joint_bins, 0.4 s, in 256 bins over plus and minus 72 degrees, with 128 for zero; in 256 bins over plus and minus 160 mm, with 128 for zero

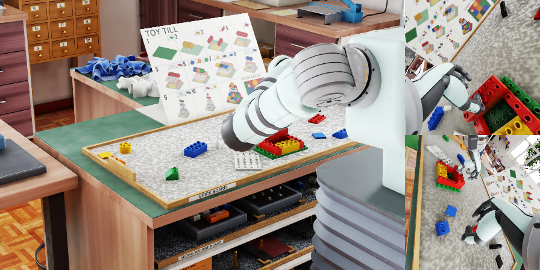R joints 22 50 -9 119 91 -92 20, 441 -241 95, 0 0 -100, 71 71 0, 13, tips 14 21 91, 14 58 91, 6 37 62. L joints 55 11 -48 88 54 -113 98, 507 -30 48, -9 0 -100, -100 2 9, 23, tips 13 -15 90, 13 -64 92, 5 -36 62. Torso joints 256. Camera -785 1135 723, 75 -55 -37, -59 -81 1

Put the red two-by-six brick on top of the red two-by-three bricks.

128 128 128 129 128 128 128 42 128 128 128 128 128 128 128 128 128 128 128 129 129 129 126 129 79 128 128 128 128 128 128 128 128 128 128
